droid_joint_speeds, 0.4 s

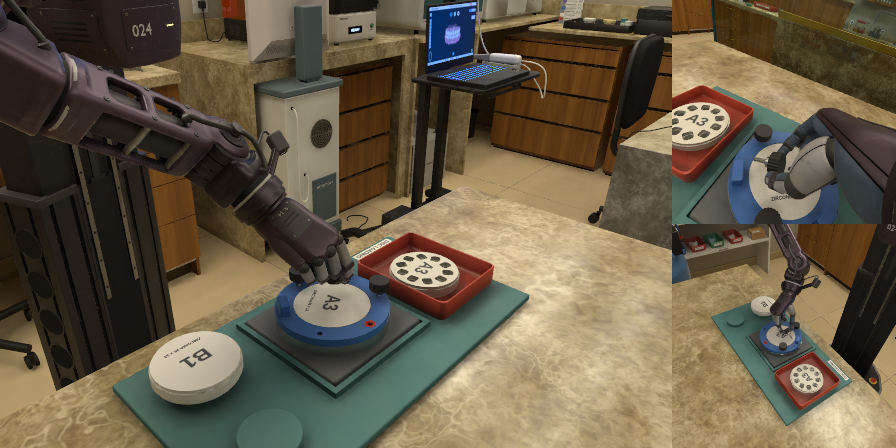R joints 79 57 -120 116 10 -46 131, 482 -167 81, 15 41 -90, 95 -33 1, 11, tips 13 23 104, 13 55 105, 5 38 53, -8 35 48, -18 34 44. Torso joints 781. Base. Camera 699 -678 427, -34 82 -45, 92 39 0

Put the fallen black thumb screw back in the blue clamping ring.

[0.30, -0.11, -0.18, 0.01, 0.39, -0.19, -0.62, 1.00, 0.000, 0.000, 0.000, 0.000, 0.000, 0.000, 0.000, 0.000, 0.000, 0.000, 0.000, 0.000, 0.000, 0.000, 0.000, -0.001, 0.000, 0.000, 0.000]
